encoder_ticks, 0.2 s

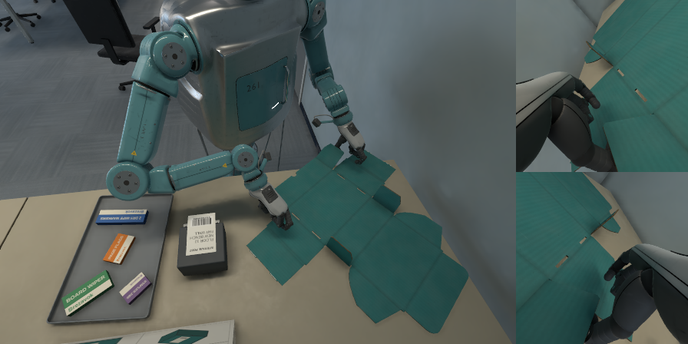R joints 26 47 -57 130 1 -80 66, 403 -186 810, 8 -3 -100, 100 2 8, 37, tips 14 11 113, 15 82 113, 6 44 74. L joints 6 30 -33 131 -6 -82 44, 400 182 815, 9 4 -100, -100 -2 -9, 37, tips 15 -11 112, 15 -82 114, 6 -44 74. Torso joints 300. Base. Camera 622 -446 1464, -47 41 -78, 66 75 0
2343,2582,1394,3525,2060,1143,2802,37,14,11,113,15,82,113,6,44,74,2118,2388,1670,3538,1979,1119,2547,37,15,-11,112,15,-82,114,6,-44,74,300,0,0,2048

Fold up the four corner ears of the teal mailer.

2369,2531,1385,3540,2059,1075,2789,37,15,11,113,15,82,113,6,44,75,2145,2348,1641,3545,1955,1070,2540,37,15,-11,113,15,-82,114,6,-44,74,299,0,0,2048
